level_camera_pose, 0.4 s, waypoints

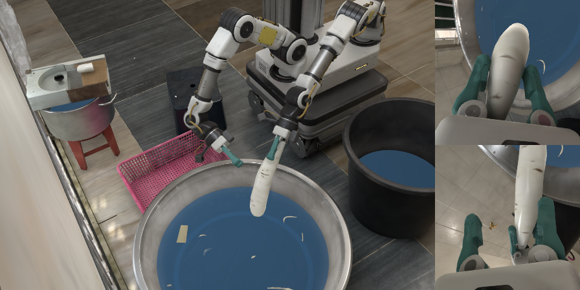R -25 1041 929, 64 41 -65, 10 79 60, 72. L 91 1037 942, -44 66 -61, 39 75 54, 41. Camera 1360, -6 72 69, 100 8 0
R494760482564541435510579560072 L523759485456566439539575554041

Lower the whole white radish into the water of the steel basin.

R482766477556558441478579557072 L522779482457567439539574555032
